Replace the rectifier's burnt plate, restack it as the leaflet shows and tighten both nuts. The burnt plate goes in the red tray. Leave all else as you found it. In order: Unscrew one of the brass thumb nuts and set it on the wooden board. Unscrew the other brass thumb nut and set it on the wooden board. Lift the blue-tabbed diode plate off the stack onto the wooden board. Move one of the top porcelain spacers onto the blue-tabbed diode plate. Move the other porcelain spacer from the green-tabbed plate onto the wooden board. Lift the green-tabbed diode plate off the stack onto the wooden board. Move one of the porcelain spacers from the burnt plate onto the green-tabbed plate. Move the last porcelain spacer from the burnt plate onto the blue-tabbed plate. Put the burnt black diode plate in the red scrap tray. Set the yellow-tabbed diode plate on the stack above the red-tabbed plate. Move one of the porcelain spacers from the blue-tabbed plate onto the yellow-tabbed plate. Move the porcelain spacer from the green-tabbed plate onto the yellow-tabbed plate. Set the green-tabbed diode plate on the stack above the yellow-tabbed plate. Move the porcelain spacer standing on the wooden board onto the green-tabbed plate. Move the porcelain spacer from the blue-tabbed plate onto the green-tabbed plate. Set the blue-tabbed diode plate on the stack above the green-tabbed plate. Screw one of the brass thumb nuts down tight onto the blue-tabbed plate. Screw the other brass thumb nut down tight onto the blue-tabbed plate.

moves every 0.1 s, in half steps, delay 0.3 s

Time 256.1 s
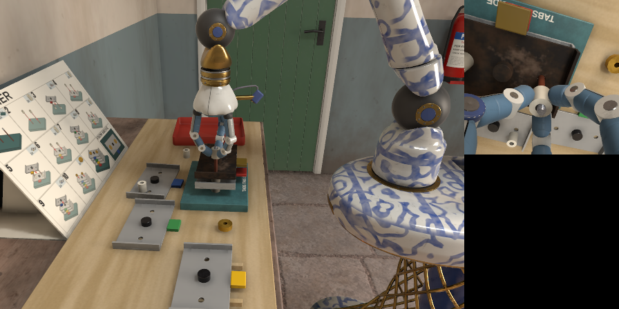C527 R492584428500600500471500404015t500484646i513508646m487507646e565487439

R440518467500524500500i491495496
R430542460500530500500t500507497
R424560458500532500500m509494495
R424570458499534502500e423560467
R430578460499534502500
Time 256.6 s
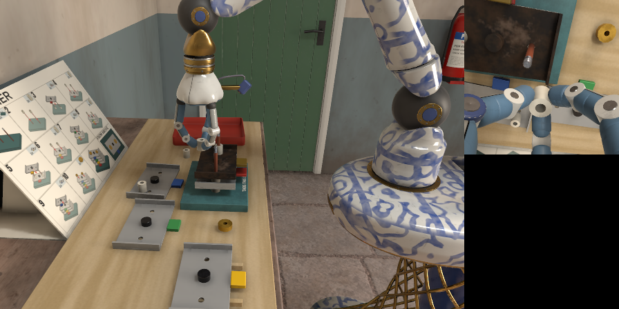C527 R481583421501600500456500410015t500484646i513508646m487507646e556492437

R439582466501534503500
R454582476501532503500
R472576484501526503500
R487558491499514502500
R496540499
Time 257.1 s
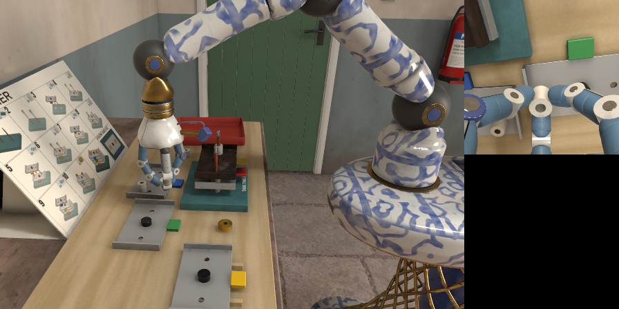C527 R464604412501600500431501428015t500484646i513508646m487507646e537510429

R501520503
R502504501501500503500
hold
R500500500
Rt500506497i493496496m507496496
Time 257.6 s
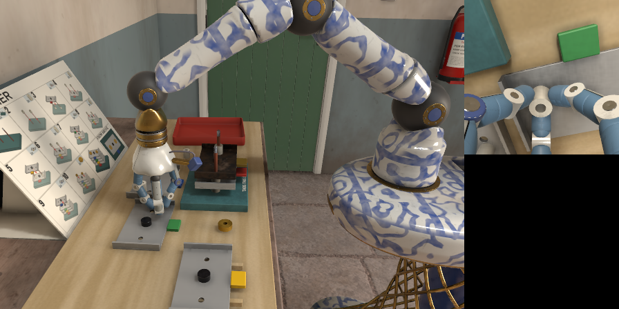C527 R462613411500600500426500432015t500484646i513508646m487507646e533514427

Rt500502499i498499499m502498499
R500500500t500499500i501500500m499500500
Rt500499500i501501500m499501500
Rt500498500i501501500m498501500
Rt500497500i502501500m498501500
